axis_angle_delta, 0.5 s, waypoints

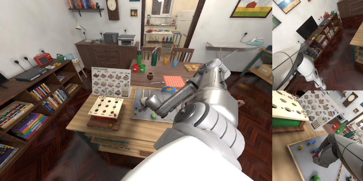R 408 -406 107, -3 -8 -100, 93 -36 0, 4, tips 16 37 134, 17 65 135, 7 48 71, -11 37 71. L 352 419 492, -1 0 -100, -97 -26 0, 104, tips 9 10 133, 25 -112 135, 6 -113 135, -11 -113 131. Base. Head -42 42. Camera 114 -56 719, 55 -50 -67, -67 -74 0

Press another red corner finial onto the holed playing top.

right position: 17.5 6.4 6.1; rotation: -0.11 -0.10 -0.99 16.1; gripper: 0.0; thumb: 0.3 1.7 -0.6; index: 0.2 -1.7 -0.6; middle: 0.0 0.0 0.0; ring: 0.0 0.0 0.0
left position: 0.1 0.0 0.0; rotation: -0.98 0.18 -0.08 0.1
base: 0.0 0.0 0.0
